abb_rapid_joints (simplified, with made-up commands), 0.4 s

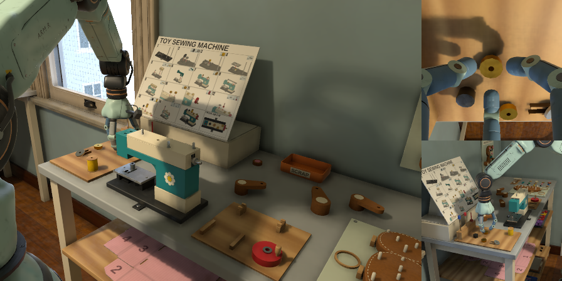R joints -34 51 72 -6 50 -112, 492 349 35, 0 0 -100, -86 51 0, 36, tips 0 -26 146, 22 12 147, -23 13 146. Torso joints 271. Base. Camera -125 -429 435, 76 53 -37, 58 -81 5
MoveAbsJ [-33.9,50.6,72.4,-5.6,50.4,-112.4], v10, fine, tool0;
g_MoveTo 35.6;
Set_thumb [0.0,-25.9,146.5];
Set_index [22.1,12.5,146.6];
Set_middle [-22.7,12.7,146.3];
Set_torso [271.0];
Set_base [0.0,0.0,0.0];

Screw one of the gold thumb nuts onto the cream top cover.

MoveAbsJ [-33.9,51.2,72.3,-5.7,49.9,-112.3], v20, fine, tool0;
g_MoveTo 36.1;
Set_thumb [0.0,-26.2,147.2];
Set_index [22.4,12.8,146.8];
Set_middle [-23.2,12.6,146.7];
Set_base [0.2,-0.2,0.0];
